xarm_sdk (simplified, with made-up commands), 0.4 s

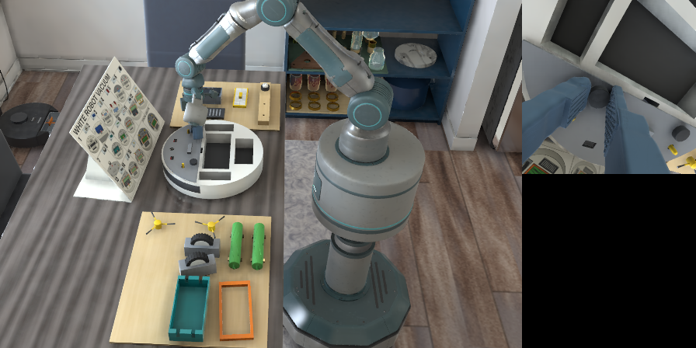R 555 -104 839, -6 20 -98, -26 94 21, 22. Base. Camera 337 1475 2103, 0 -74 -67, -100 -2 2
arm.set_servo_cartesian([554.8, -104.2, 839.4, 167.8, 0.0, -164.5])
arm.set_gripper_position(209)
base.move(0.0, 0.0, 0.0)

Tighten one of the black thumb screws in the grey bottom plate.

arm.set_servo_cartesian([561.9, -105.1, 838.8, 167.8, 0.1, -209.3])
arm.set_gripper_position(112)
base.move(0.0, 0.1, 0.0)
